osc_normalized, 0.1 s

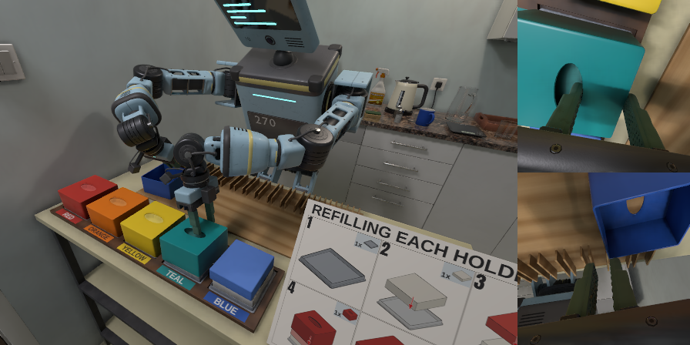R 454 -225 933, -61 -8 -79, 13 -99 -1, 16. L 599 21 890, 5 17 -98, -100 0 -5, 47. Base. Camera 988 368 1339, -78 -39 -49, -47 88 5

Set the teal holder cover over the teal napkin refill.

[0.000, 0.000, 0.000, 0.000, 0.000, 0.000, 0.71, 0.006, 0.005, -0.009, -0.022, 0.023, 0.003, 0.25, 0.000, 0.000, 0.000]
